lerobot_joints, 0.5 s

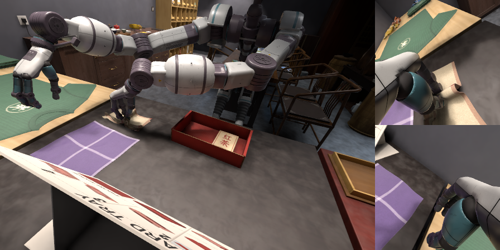R joints 94 46 -34 56 59 -71 -9, 943 -571 957, 0 0 -100, 100 8 0, 52, tips 21 22 153, 30 95 154, 6 94 155. L joints 107 -9 -85 53 92 -55 -31, 754 -393 843, 1 0 -100, -5 100 0, 0, tips 22 -45 154, 32 -62 155, 6 -60 154. Torso joints 396. Base. Camera 1273 85 1271, -78 -27 -56, -38 92 10
{"right_j1.pos": 93.8, "right_j2.pos": 45.6, "right_j3.pos": -33.8, "right_j4.pos": 56.1, "right_j5.pos": 59.0, "right_j6.pos": -70.8, "right_j7.pos": -9.4, "right_grip.pos": 44, "right_thumb_x.pos": 21.4, "right_thumb_y.pos": 21.9, "right_thumb_z.pos": 153.4, "right_index_x.pos": 29.8, "right_index_y.pos": 94.6, "right_index_z.pos": 154.4, "right_middle_x.pos": 5.9, "right_middle_y.pos": 93.9, "right_middle_z.pos": 154.6, "left_j1.pos": 106.5, "left_j2.pos": -9.4, "left_j3.pos": -84.6, "left_j4.pos": 53.4, "left_j5.pos": 92.2, "left_j6.pos": -54.8, "left_j7.pos": -30.7, "left_grip.pos": 0, "left_thumb_x.pos": 21.7, "left_thumb_y.pos": -45.4, "left_thumb_z.pos": 153.8, "left_index_x.pos": 31.7, "left_index_y.pos": -62.4, "left_index_z.pos": 154.9, "left_middle_x.pos": 5.6, "left_middle_y.pos": -60.1, "left_middle_z.pos": 154.0, "t1.pos": 396.5, "forward.pos": 0.0, "left.pos": 0.0, "turn_left.pos": 0.0}

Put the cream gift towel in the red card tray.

{"right_j1.pos": 93.7, "right_j2.pos": 45.6, "right_j3.pos": -33.8, "right_j4.pos": 56.1, "right_j5.pos": 59.1, "right_j6.pos": -70.8, "right_j7.pos": -9.5, "right_grip.pos": 44, "right_thumb_x.pos": 21.6, "right_thumb_y.pos": 21.9, "right_thumb_z.pos": 153.6, "right_index_x.pos": 29.8, "right_index_y.pos": 95.2, "right_index_z.pos": 154.4, "right_middle_x.pos": 6.0, "right_middle_y.pos": 94.0, "right_middle_z.pos": 154.6, "left_j1.pos": 108.5, "left_j2.pos": -8.7, "left_j3.pos": -83.1, "left_j4.pos": 55.8, "left_j5.pos": 91.9, "left_j6.pos": -56.4, "left_j7.pos": -28.5, "left_grip.pos": 0, "left_thumb_x.pos": 24.1, "left_thumb_y.pos": -72.6, "left_thumb_z.pos": 143.4, "left_index_x.pos": 28.8, "left_index_y.pos": -44.6, "left_index_z.pos": 147.2, "left_middle_x.pos": 6.5, "left_middle_y.pos": -53.1, "left_middle_z.pos": 150.3, "t1.pos": 396.6, "forward.pos": 0.0, "left.pos": 0.0, "turn_left.pos": 0.0}
